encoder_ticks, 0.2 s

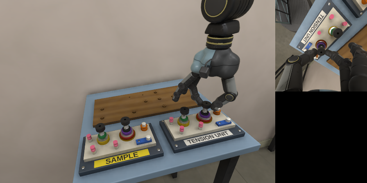R joints 56 18 29 134 -17 31 -17, 446 -225 95, 1 0 -100, 100 6 1, 21, tips 0 -23 176, 30 95 176, 0 21 178, -30 95 176. Torso joints 523. Base. Camera 306 201 382, 64 -58 -50, -70 -70 -8
2686,2253,2376,3576,1854,2396,1854,21,0,-23,176,30,95,176,0,21,178,-30,95,176,523,0,0,2048

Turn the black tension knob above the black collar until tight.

2687,2252,2380,3578,1851,2394,1842,20,0,-23,175,30,95,176,0,20,177,-30,95,176,523,0,0,2048
